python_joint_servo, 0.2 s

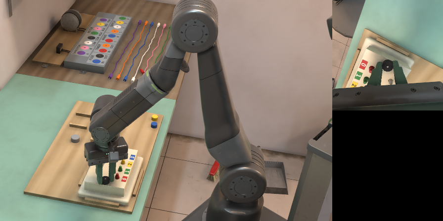R joints -36 29 110 0 41 63, 393 160 82, 0 0 -100, 46 89 0, 23. Torso joints 452. Base. Camera -422 990 1107, 50 -66 -56, -76 -64 8
arm.servo_j([-0.624, 0.513, 1.920, 0.000, 0.709, 1.100])
arm.gripper.move(0.023)
torso.move(0.452)
base.move(0.000, 0.000, 0.000)

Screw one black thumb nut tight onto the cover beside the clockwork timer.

arm.servo_j([-0.622, 0.512, 1.920, 0.001, 0.712, 1.590])
arm.gripper.move(0.000)
